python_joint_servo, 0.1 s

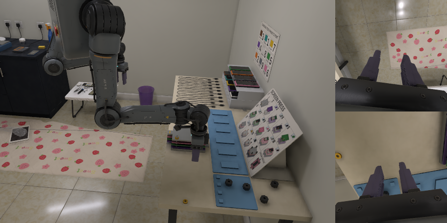R joints -9 -1 21 104 26 -96 -12, 337 -408 108, 0 1 -100, 57 82 0, 34. L joints -32 7 -1 134 29 -102 16, 244 292 188, 1 -1 -100, -65 76 -2, 44. Torso joints 613. Base. Camera -183 -1075 828, 42 75 -52, 88 -47 3
right.servo_j([-0.153, -0.018, 0.364, 1.807, 0.450, -1.669, -0.209])
right.gripper.move(0.034)
left.servo_j([-0.553, 0.116, -0.011, 2.331, 0.510, -1.788, 0.282])
left.gripper.move(0.044)
torso.move(0.613)
base.move(0.000, 0.000, 0.000)

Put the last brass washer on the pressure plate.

right.servo_j([-0.177, -0.060, 0.523, 1.826, 0.408, -1.654, -0.339])
left.servo_j([-0.553, 0.117, -0.012, 2.332, 0.509, -1.788, 0.283])
